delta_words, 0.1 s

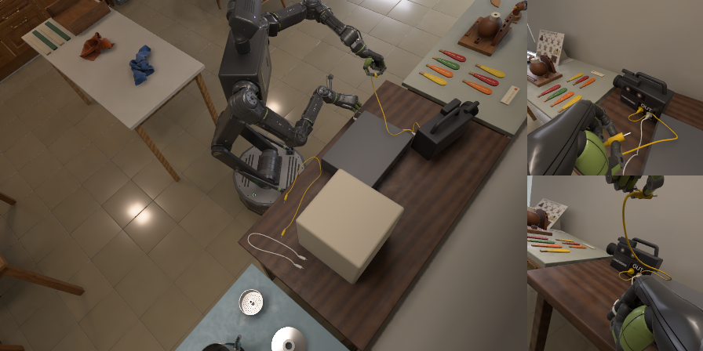R 290 1440 1175, 50 85 16, 83 -40 -39, 0, tips 21 44 80, 17 47 124, 6 44 74, -10 40 66, -22 39 60. L 359 1243 1173, 7 79 -61, -99 0 -13, 0, tips 17 -35 106, 19 -56 108, 7 -45 63, -10 -43 56, -22 -42 51. Base. Camera 1501, -12 87 48, 99 14 0

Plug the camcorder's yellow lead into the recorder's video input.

R left 19 up 51 near 11 cw 1 tipright 1t501499500i500501501m500500500r500500499l500500500 L right 0 close 1t501488494i503514490m500500500r500500500l500500500 B500500500
